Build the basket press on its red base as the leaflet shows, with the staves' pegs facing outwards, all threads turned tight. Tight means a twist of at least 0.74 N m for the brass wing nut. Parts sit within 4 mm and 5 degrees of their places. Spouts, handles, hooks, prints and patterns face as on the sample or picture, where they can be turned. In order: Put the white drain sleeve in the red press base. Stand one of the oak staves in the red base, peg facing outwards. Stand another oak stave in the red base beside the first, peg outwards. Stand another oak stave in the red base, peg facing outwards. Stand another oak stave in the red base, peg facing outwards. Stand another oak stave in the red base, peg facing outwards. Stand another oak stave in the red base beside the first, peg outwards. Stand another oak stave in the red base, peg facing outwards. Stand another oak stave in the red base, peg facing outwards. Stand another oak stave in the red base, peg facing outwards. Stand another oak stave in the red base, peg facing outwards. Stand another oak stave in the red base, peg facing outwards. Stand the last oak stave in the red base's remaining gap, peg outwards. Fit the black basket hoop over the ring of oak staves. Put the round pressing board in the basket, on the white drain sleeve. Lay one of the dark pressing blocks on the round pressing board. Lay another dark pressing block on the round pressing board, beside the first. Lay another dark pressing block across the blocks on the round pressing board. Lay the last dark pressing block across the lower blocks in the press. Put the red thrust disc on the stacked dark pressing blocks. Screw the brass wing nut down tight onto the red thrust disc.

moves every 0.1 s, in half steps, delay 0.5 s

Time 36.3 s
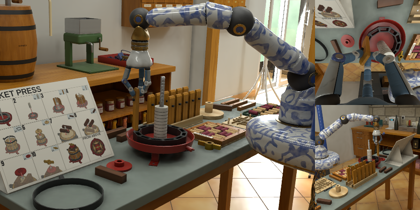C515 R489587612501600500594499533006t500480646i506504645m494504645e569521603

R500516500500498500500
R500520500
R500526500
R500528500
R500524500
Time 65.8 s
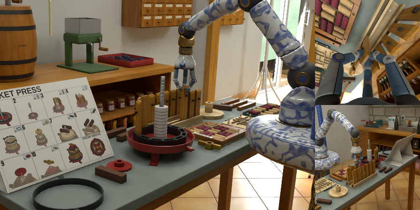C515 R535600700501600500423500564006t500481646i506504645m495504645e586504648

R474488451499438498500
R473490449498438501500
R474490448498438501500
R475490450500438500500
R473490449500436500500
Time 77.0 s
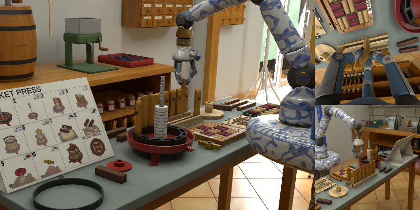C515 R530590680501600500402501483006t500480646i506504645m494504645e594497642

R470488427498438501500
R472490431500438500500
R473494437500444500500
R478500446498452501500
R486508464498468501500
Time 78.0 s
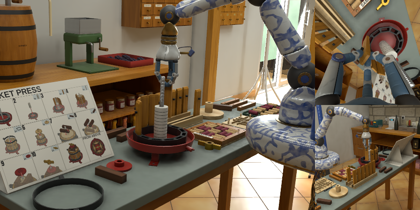C515 R514585643502600499476500403006t500480646i506504645m494504645e591498635

hold
hold
R500506493501498502500
R501514486501496502500
R500514488
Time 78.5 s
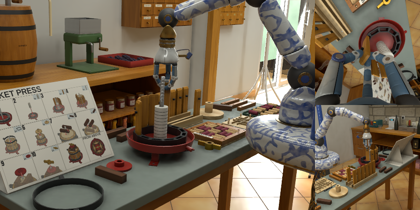C515 R513587640502600500482500402006t500480646i506504645m494504645e589498635

R500514496
R499516498
R499516498
R500520500
R500526500
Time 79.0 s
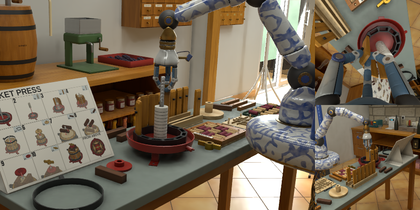C515 R513589638501600500483500401006t500480646i506504645m494504645e589498634

R500528500
R502524499
R503514501
hold
R500500500
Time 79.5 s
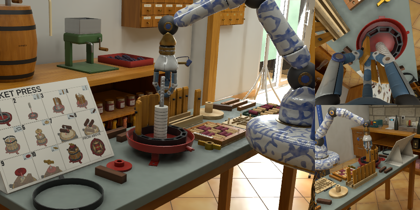C515 R513594638501600500483500401006t500480646i506504645m494504645e588500634

hold
Rt500495499i505503501m495503501
Rt500496498
Rt500496499i505503502
Rt500494499m496502501
Rt500491502i502501501m498501501
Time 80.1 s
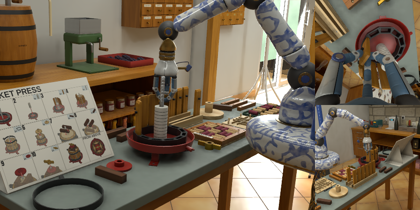C515 R513598638501600500483500401006t500480646i506504645m494504645e586500635

Rt500490502
Rt500493502
R500500500
hold
Rt500499500
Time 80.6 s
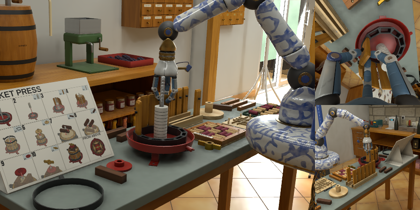C515 R513598638501600500483500401018t500473644i511507647m489507646e586501635

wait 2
R500480500
R501456502
R502430503500502500500
R503418510500506500500
R514438531500522500500
R525466555499542498500e522486501
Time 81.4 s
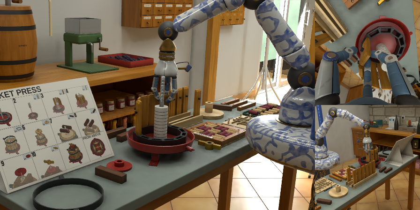C515 R513599638501600500483500401026t500464647i512507647m488507647e586501635

R532494572499554498500
R535510581500560500500
R538516586500562500500
R538516586500562500500
R538518582502562499500
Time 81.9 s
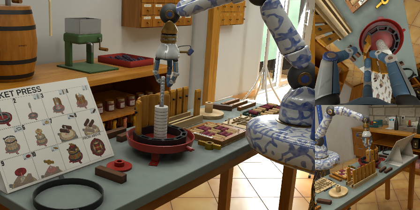C515 R514582641500600500476500403026t500464647i512507647m488507647e592497634

R538518582502564499500
R536516583500562500500
R537516585500562500500
R537516585500562500500
R538516582500562500500
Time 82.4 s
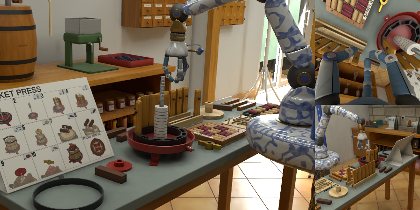C515 R524584663500600499428500431026t500464647i512507647m488507647e597494638

R537516585502562499500
R537516585502562499500
R537516585500562500500
R538516582500562500500
R535516577502556499500
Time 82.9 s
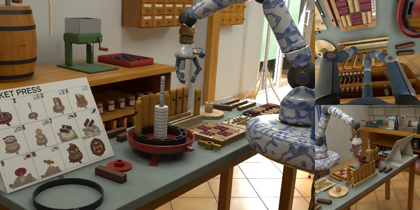C515 R533588683500600499402500478026t500464647i512507647m488507647e597495644

R531516565502548499500
R519518545500534500500
R511520524501518502500e488512507
R504512507e492506498
Re497502499
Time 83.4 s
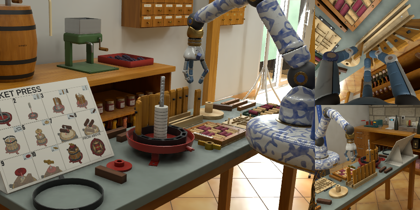C515 R545593709501600499409501542026t500464647i512507647m488507647e594500652

hold
hold
R498516501t500503500
R499532503t500508500
R501540502t500512500
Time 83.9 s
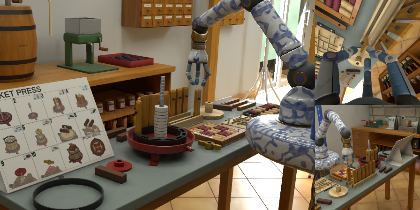C515 R550598719500600499424501565026t500464647i512507647m488507647e591504657

R502540499502500499500t500512500
R503536498t500512500
R503526498500500500500t500509500i499499500
R503514498t500502498i495497497m505497497
Rt500504497i487492494m512492494
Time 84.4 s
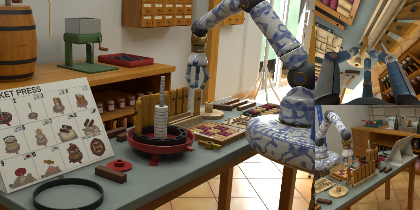C515 R550601719500600499424501565024t500467647i512507647m488507647e590505657

Rt500509494i483489490m516489490
R500500500i488492493m511492494
Ri488492492m512493493
Rt500510496
hold
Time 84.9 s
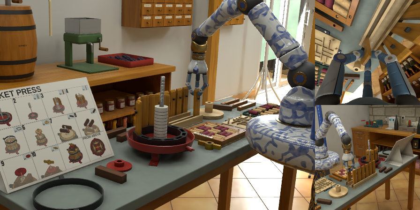C515 R550609719501600500424501565013t500482647i511507647m489507646e588507659

hold
R500480500
R500460500
R500444496
R499438487500504500500
R496440456500514500500
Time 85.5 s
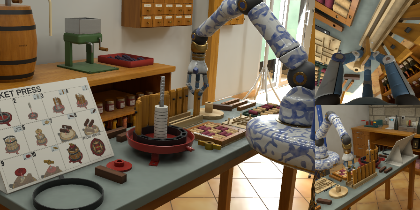C515 R550609719501600500424501565006t500480646i506504645m494504644e588507659

R494448425499524498500
R492454398499530498500
R489460386500534500500
R491462380500536500500
R490464379497538499500
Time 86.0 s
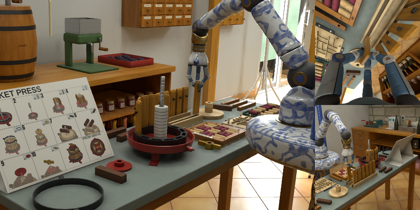C515 R550598718500600500425500566006t500480646i506504645m494504644e592503656

R489464381497538499500
R489464381499536498500
R490464379499536498500
R490464379497536499500
R489464381497536499500
